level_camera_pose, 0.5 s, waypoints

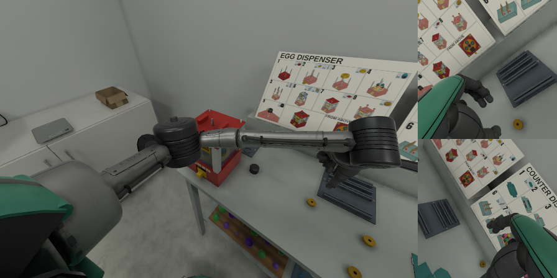R 569 220 96, -1 100 0, 16 1 99, 96, tips 15 -12 123, 24 106 124, 6 106 126, -10 41 66, -22 39 60. L 312 357 237, 0 100 0, -63 0 -78, 39, tips 15 -20 124, 23 -74 125, 6 -74 126, -10 -40 66, -22 -39 60. Base. Head 25 34. Camera 1307, -3 65 76, 100 5 0
R642555274499600500516501599096t500500500i500500500m500500500r500500500l500500500 L578589309500600500437500422039t500500500i500500500m500500500r500500500l500500500 B500500500 E500500

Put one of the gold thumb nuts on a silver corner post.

R642555274499600499516501599096r500500499 L578622309501600500437500422039 E499500
